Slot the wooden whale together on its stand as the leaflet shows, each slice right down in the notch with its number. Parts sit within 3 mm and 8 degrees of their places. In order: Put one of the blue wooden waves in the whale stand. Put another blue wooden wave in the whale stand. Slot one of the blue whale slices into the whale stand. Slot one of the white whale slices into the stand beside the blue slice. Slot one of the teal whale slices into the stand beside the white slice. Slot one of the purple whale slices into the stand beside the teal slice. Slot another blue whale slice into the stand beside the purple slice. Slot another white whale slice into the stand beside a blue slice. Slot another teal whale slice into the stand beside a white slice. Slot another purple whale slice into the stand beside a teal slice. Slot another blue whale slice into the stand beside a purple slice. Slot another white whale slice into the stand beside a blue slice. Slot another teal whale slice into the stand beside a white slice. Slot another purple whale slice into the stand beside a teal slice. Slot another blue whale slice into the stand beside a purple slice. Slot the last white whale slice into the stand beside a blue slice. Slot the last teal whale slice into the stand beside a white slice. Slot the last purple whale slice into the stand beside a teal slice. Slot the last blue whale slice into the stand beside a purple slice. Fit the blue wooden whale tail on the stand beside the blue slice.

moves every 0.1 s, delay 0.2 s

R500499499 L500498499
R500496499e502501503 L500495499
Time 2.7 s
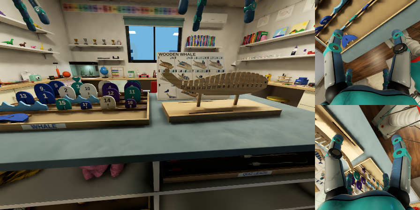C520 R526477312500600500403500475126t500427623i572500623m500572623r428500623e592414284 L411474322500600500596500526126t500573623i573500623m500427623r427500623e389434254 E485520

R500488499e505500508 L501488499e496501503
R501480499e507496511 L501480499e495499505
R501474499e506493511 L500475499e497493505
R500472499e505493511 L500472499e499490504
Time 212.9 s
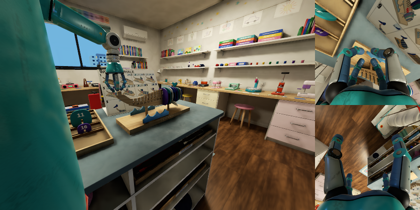C518 R587479236500600500438500578126t500427623i572500623m500572623r428500623e599430164 L437522386500600501461499592026t500519623i519500623m500480623r480500623e399446329 E552517

L444507488499529500500
L452505489500525501500
L463504491500520501500
L479502495500511500500
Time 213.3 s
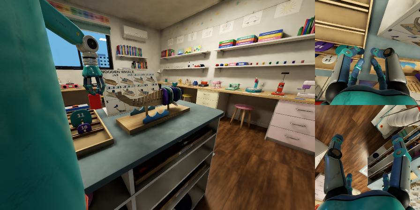C518 R587479236500600500438500578126t500427623i572500623m500572623r428500623e599430164 L414526381500600500501500600026t500519623i519500623m500480623r480500623e394440319 E552517

L493500499
hold
hold
hold
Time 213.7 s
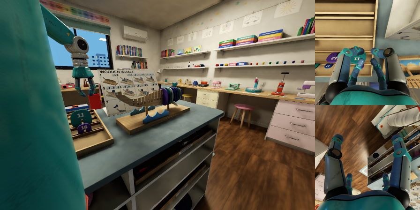C518 R587479236500600500438500578126t500427623i572500623m500572623r428500623e599430164 L408527380500600500510500599026t500519623i519500623m500480623r480500623e393440317 E552517

hold
L500499500
hold
L500499500
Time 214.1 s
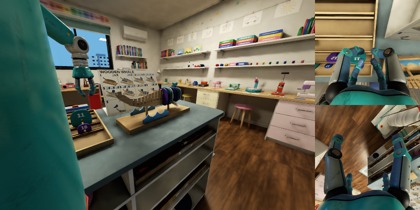C518 R587479236500600500438500578126t500427623i572500623m500572623r428500623e599430164 L408527380500600500510500599026t500519623i519500623m500480623r480500623e393440317 E552517

L500499500
hold
hold
B498500500
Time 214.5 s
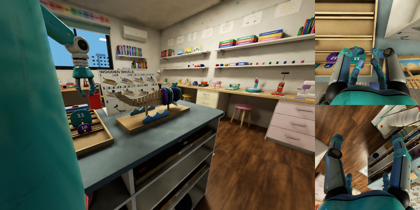C518 R587479236500600500438500578126t500427623i572500623m500572623r428500623e599430164 L408527380500600500510500599026t500519623i519500623m500480623r480500623e393440318 E552517

B493500500
B485500500
B476500500
B468500500
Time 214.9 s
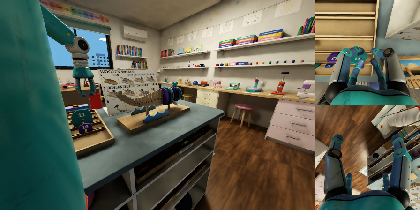C518 R587479236500600500438500578126t500427623i572500623m500572623r428500623e598430164 L408527380500600500510500599026t500519623i519500623m500480623r480500623e393440317 E552517

B461500500
B454500500
B447500500
B441500500
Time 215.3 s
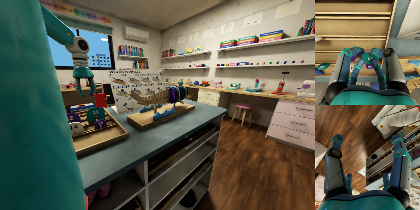C518 R587479236500600500438500578126t500427623i572500623m500572623r428500623e598430164 L408527380500600500510500599026t500519623i519500623m500480623r480500623e393440317 E552517

B436500500
B433500500
B431500500
B428500499
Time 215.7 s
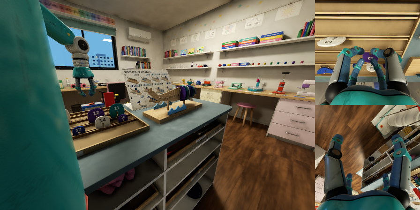C518 R587479236500600500438500578126t500427623i572500623m500572623r428500623e599430164 L408527380500600500510500599026t500519623i519500623m500480623r480500623e393440318 E552517

B428500499
B430500499
B431500499
B433500499
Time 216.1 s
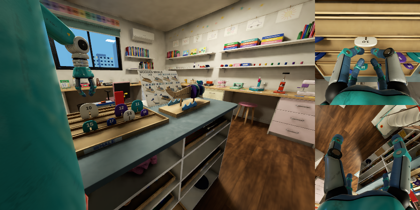C518 R587479236500600500438500578126t500427623i572500623m500572623r428500623e599430164 L408527380500600500510500599026t500519623i519500623m500480623r480500623e393440318 E552517

B438500499
B443500499
B448500499
B454500499
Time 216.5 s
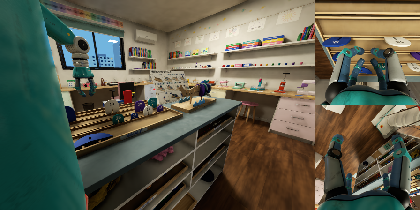C518 R587479236500600500438500578126t500427623i572500623m500572623r428500623e599430164 L408527380500600500510500599026t500519623i519500623m500480623r480500623e393440318 E552517

B461500499
B469500499
B477500499
B485500499
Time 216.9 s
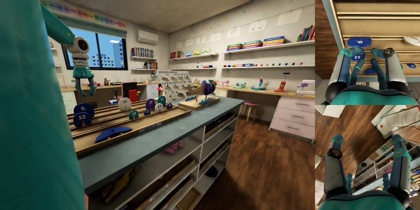C518 R587479236500600500438500578126t500427623i572500623m500572623r428500623e599430165 L408527380500600500510500599026t500519623i519500623m500480623r480500623e394440318 E552517

hold
hold
hold
hold
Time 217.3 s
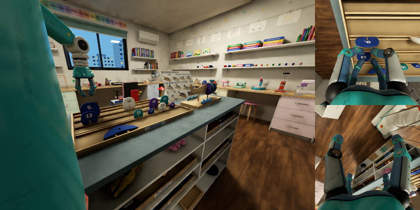C518 R587479236500600500438500578126t500427623i572500623m500572623r428500623e599430164 L408527380500600500510500599026t500519623i519500623m500480623r480500623e393440318 E552517

hold
hold
hold
hold
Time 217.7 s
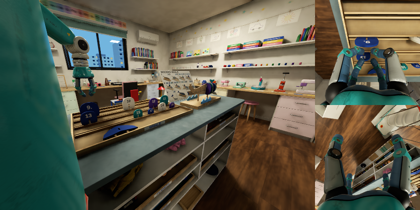C518 R587479236500600500438500578126t500427623i572500623m500572623r428500623e599430164 L408527380500600500510500599026t500519623i519500623m500480623r480500623e393440318 E552517

hold
hold
hold
L498507500
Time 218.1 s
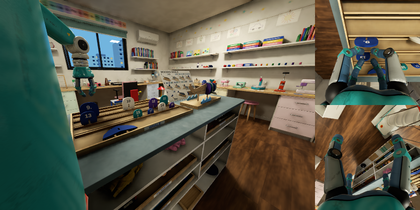C518 R587479236500600500438500578126t500427623i572500623m500572623r428500623e599430164 L408527380500600500510500599026t500519623i519500623m500480623r480500623e393440318 E552517

L495515501
L495519501
L496519501t500497500i498500500m500503500r503500500
L498516500t500495498i494500497m500507497r506500497
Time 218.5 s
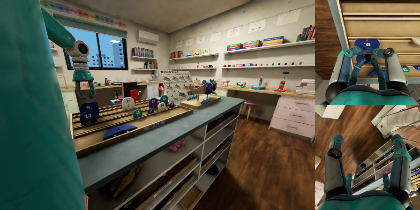C518 R587479236500600500438500578126t500427623i572500623m500572623r428500623e599430164 L407532380500600500510500599026t500519623i519500623m500480623r480500623e394442320 E552517

L499511500t500498500i498500500m500503500r502500500
L500506499t500496498i494500497m500507497r507500497
Lt500501501i501500502m500499502r499500502
Lt500497499i496500499m500504499r504500499
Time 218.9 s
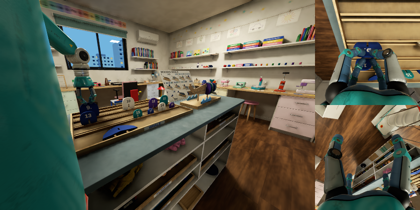C518 R587479236500600500438500578126t500427623i572500623m500572623r428500623e599430164 L406538380500600500510500599017t500515622i515500622m500485622r485500622e394443322 E552517

Lt500499501i501500502m500500502r499500502
Lt500497501i497500501m500503501r503500501
Lt500497501m500503501
Lt500496500i496500500m500505500r505500500
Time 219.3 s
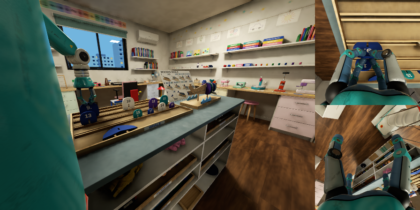C518 R587479236500600500438500578126t500427623i572500623m500572623r428500623e599430164 L407538380500600500510500599013t500513623i514500623m500487623r486500623e394443322 E552517

Lt500500499i495500500m500501500r505500500
Lt500496498i494500497m500506497r506500497
Lt500489494i485500491m500516490r515500491
Lt500483490i478500484m500524484r522500484
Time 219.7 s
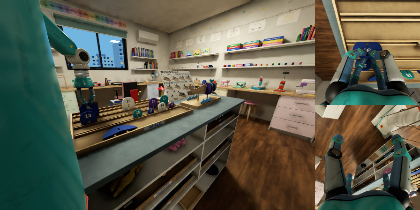C518 R587479236500600500438500578126t500427623i572500623m500572623r428500623e599430164 L407538380500600500510500599010t500512623i512500624m500488624r489500624e394443322 E552517

Lt500483489i477500483m500525482r523500483
Lt500484490i478500484m500524483
Lr522500485
Lm500523484
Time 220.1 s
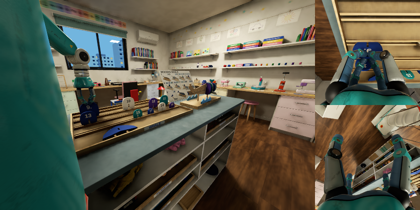C518 R587479236500600500438500578126t500427623i572500623m500572623r428500623e599430164 L407538380500600500510500599006t500510622i510500622m500490622r491500622e394443322 E552517

hold
hold
hold
L499499500
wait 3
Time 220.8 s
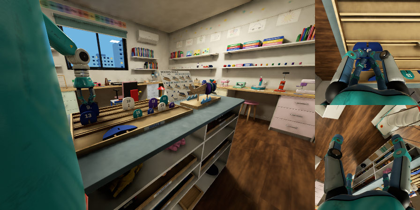C518 R587479236500600500438500578126t500427623i572500623m500572623r428500623e599430164 L406538380500600500510500599006t500510622i510500622m500490622r491500622e394444322 E552517

L500489499
L502478500
L511469502
L522466504500498500500
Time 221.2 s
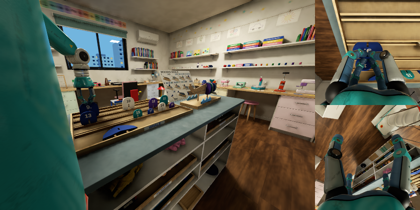C518 R587479236500600500438500578126t500427623i572500623m500572623r428500623e599430164 L407535380500600500510500599006t500510622i510500622m500490622r491500622e394442320 E552517

L537469508500490500500
L549475510500481500500
L555478511500474500500
L555479511500471500500
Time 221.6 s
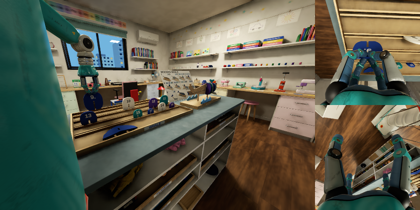C518 R587479236500600500438500578126t500427623i572500623m500572623r428500623e599430164 L419522383500600500500500600006t500510622i510500622m500490622r491500622e396441322 E552517

L555479512500471500500
L556479512500470499500
L555479512500470499500
L555479511500470500500
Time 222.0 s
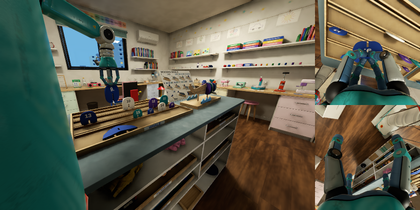C518 R587479236500600500438500578126t500427623i572500623m500572623r428500623e599430164 L443514388500600500460500592006t500510622i510500622m500490622r491500622e401450333 E552517

L555480511500470500500e538531534
L556479511500470500500
L556478511500470500500
L555480511500470500500
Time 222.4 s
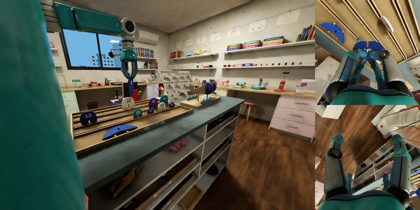C518 R587479236500600500438500578126t500427623i572500623m500572623r428500623e599430164 L467505394500600500424500565006t500510622i510500622m500490622r491500622e417463347 E552517

L554480511500471500500
L552481510500473500500e558494507
L544483508500477500500e551489501
L534486506501481499500
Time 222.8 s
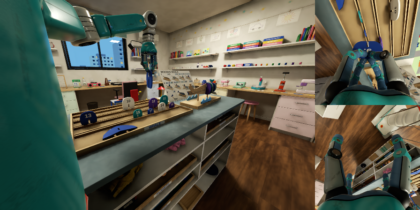C518 R587479236500600500438500578126t500427623i572500623m500572623r428500623e598430164 L491497399500600499404500527006t500510622i510500622m500490622r491500622e442465354 E552517

L518492503501489499500
hold
hold
hold
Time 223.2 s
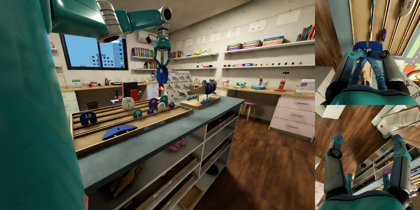C518 R587479236500600500438500578126t500427623i572500623m500572623r428500623e598430164 L503493401500600500400500504006t500510622i510500622m500490622r491500622e454463354 E552517

hold
B504500500
B512500500
B520500500
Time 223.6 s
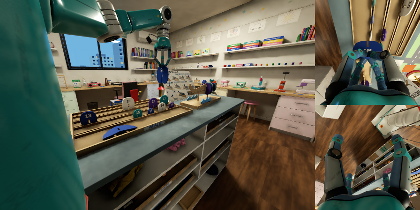C518 R587479236500600500438500578126t500427623i572500623m500572623r428500623e599430165 L503493401500600500400500505006t500510622i510500622m500490622r491500622e454463354 E552517

B528500500
B537500500
B544500500
B551500500
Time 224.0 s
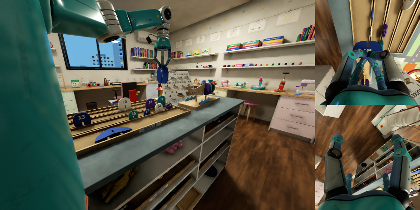C518 R587479236500600500438500578126t500427623i572500623m500572623r428500623e600430166 L503493401500600500400500505006t500510622i510500622m500490622r491500622e455463355 E552517

B557500500
B562500500
B566500500
B568500500
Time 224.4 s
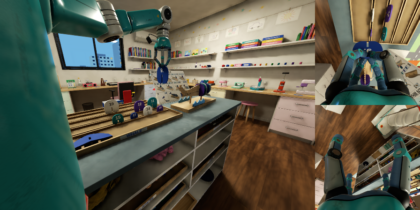C518 R587479236500600500438500578126t500427623i572500623m500572623r428500623e602430167 L503493401500600500400500505006t500510622i510500622m500490622r491500622e456463356 E552517

B571500500
B571500500
B570500501
B569500501
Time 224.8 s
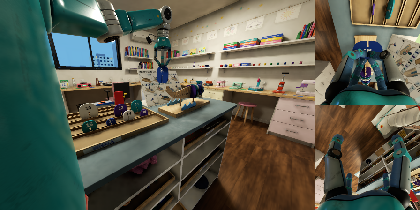C518 R587479236500600500438500578126t500427623i572500623m500572623r428500623e601430167 L503493401500600500400500505006t500510622i510500622m500490622r491500622e456463356 E552517

B566500501
B561500501
B556500501
L497497498500500500500 B552500501
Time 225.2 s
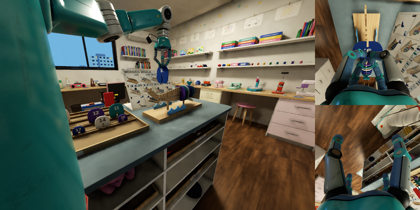C518 R587479236500600500438500578126t500427623i572500623m500572623r428500623e601430166 L503493401500600500400500505006t500510622i510500622m500490622r491500622e455463355 E552517

L499498499 B544500501
B537500501
B529500500
B520500500
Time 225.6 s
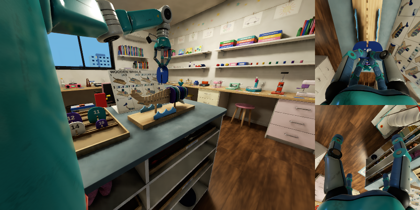C518 R587479236500600500438500578126t500427623i572500623m500572623r428500623e599430165 L503493401500600500400500505006t500510622i510500622m500490622r491500622e454462354 E552517

B511500500
hold
hold
hold
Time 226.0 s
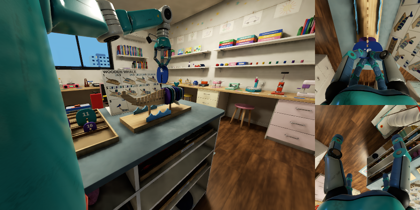C518 R587479236500600500438500578126t500427623i572500623m500572623r428500623e598430164 L503493401500600500400500505006t500510622i510500622m500490622r491500622e453462353 E552517

hold
hold
hold
Lt500485491i477500484m501523484r522500484
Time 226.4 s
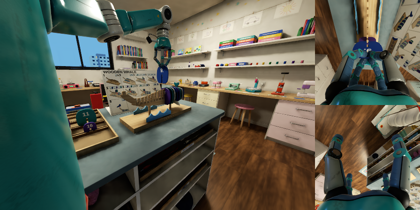C518 R587479236500600500438500578126t500427623i572500623m500572623r428500623e598430164 L503493401500600500400500505006t500510622i510500622m500490622r491500622e454463353 E552517

Lm501523484
Lm501523484
Lm501523484
Lm501523484
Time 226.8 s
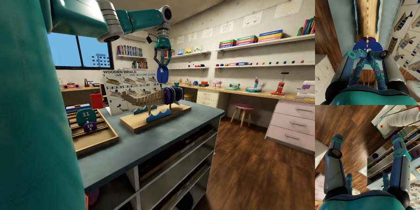C518 R587479236500600500438500578126t500427623i572500623m500572623r428500623e598430164 L503493401500600500400500505006t500510622i510500622m500490622r491500622e454463354 E552517

Lm501523484
Lm501523484
Lm501523484
Lm501523484
Lm501523484
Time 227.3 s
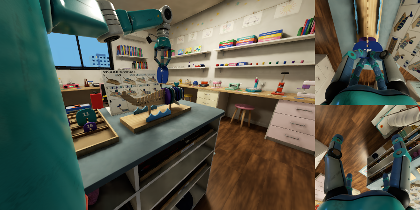C518 R587479236500600500438500578126t500427623i572500623m500572623r428500623e598430164 L503493401500600500400500505006t500510622i510500622m500490622r491500622e454463354 E552517

Lm501523484
L499503499m501523484
L500512499500501500500m501523484
L500519499m501523484
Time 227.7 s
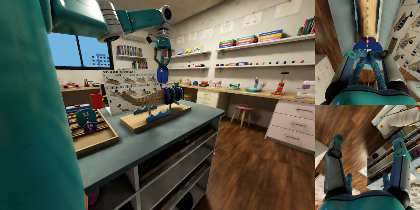C518 R587479236500600500438500578126t500427623i572500623m500572623r428500623e598430164 L503493401500600500400500505006t500510622i510500622m500490622r491500622e453463354 E552517

L500521499501501499500m501523484
L499522499m501523484
L498523499500500500500m501523484
L499521499m501523484
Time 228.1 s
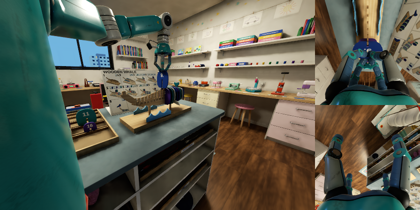C518 R587479236500600500438500578126t500427623i572500623m500572623r428500623e598430164 L503501401501600501400500506006t500510622i510500622m500490622r491500622e450467354 E552517

L500516499m501523484
L499510499m502523484
Lm502523484
Lm502523484
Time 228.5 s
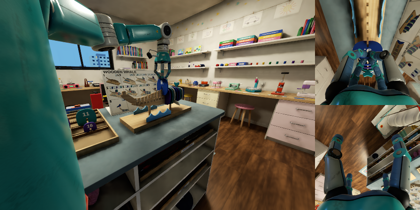C518 R587479236500600500438500578126t500427623i572500623m500572623r428500623e598430164 L503510401500600500400500506006t500510622i510500622m500490622r491500622e448471355 E552517

Lm502523484
Lm502523484
Lm502523484
Lm502523484
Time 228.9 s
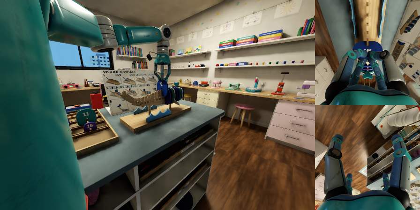C518 R587479236500600500438500578126t500427623i572500623m500572623r428500623e598430164 L503511401500600500400500506006t500510622i510500622m500490622r491500622e448471355 E552517

L500499500m502523484
L501500500m502523484
L501502500m502523484
L500504500m502523484
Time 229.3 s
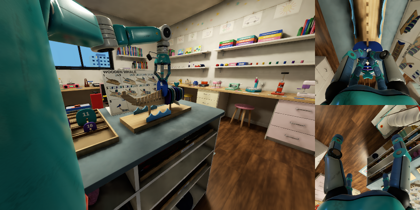C518 R587479236500600500438500578126t500427623i572500623m500572623r428500623e599430164 L503511401500600500400500506006t500510622i510500622m500490622r491500622e449471355 E552517

L499509500m502524484
L499516499m502523484
L499520499m502523484
L499519500m502523484
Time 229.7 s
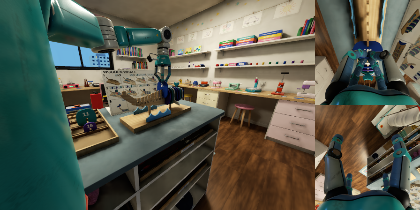C518 R587479236500600500438500578126t500427623i572500623m500572623r428500623e599430164 L503514401500600500400500506006t500510622i510500622m500490622r491500622e448473355 E552517

L500514500m502523484
L500506499m502523484
Lm502523484
Lm502523484
